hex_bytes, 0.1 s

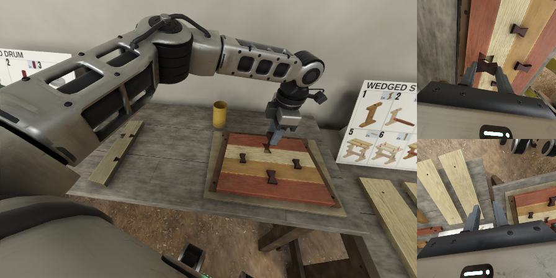R 441 268 75, 0 100 1, -99 0 13, 29. L 204 361 341, -1 100 0, -11 -1 -99, 41. Base. Head 24 48. Camera 1243, 0 74 67, 100 0 0

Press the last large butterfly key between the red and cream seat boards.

800800800800800800BBE8027FE80E800800800B7A800800800800800
